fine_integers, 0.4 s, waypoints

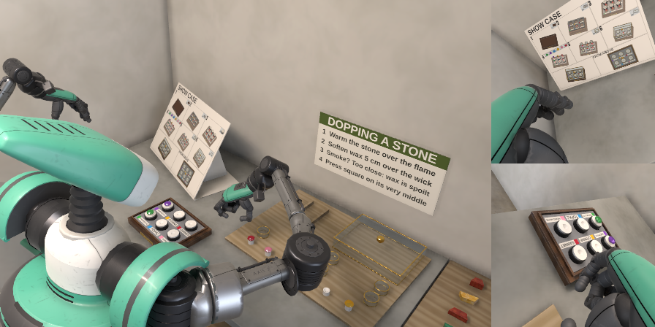R 495 -23 97, 0 2 -100, -37 93 2, 20, tips 17 23 107, 17 71 108, 6 43 74, -10 40 66, -22 39 60. L 331 462 325, 0 0 -100, -100 0 0, 96, tips 15 12 123, 21 -106 124, 4 -106 125, -13 -107 122, -28 -104 102. Base. Camera -309 -637 932, 69 49 -53, 59 -81 1
49549,-2299,9689,-5970,30816,379,1967,1662,2252,10657,1682,7091,10797,630,4348,7382,-966,4001,6624,-2153,3909,5980,33149,46241,32519,22204,-22215,24,9600,1502,1199,12308,2111,-10565,12424,398,-10619,12530,-1255,-10691,12154,-2815,-10436,10223,0,0,0

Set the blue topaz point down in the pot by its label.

50352,-18428,7908,-7795,30459,263,1918,1676,2304,10734,1689,7117,10792,632,4330,7359,-966,4002,6636,-2138,3910,5985,33141,46264,32472,22205,-22215,18,9600,1501,1199,12309,2111,-10565,12424,398,-10619,12530,-1256,-10691,12154,-2816,-10436,10223,1,-7,0
